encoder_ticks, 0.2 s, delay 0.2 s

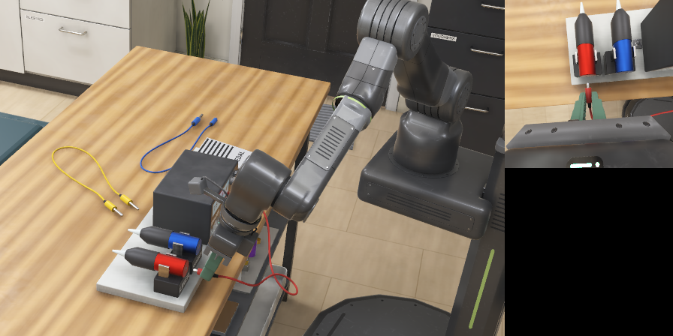R joints -86 61 57 -22 58 85, 242 672 78, 33 8 -94, 21 -98 0, 10. Torso joints 466. Base. Camera -294 1635 962, 38 -77 -52, -87 -48 8
1072,2741,2692,1795,2711,3010,10,466,0,0,2048

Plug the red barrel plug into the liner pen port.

1075,2744,2690,1793,2709,3009,0,466,0,0,2048
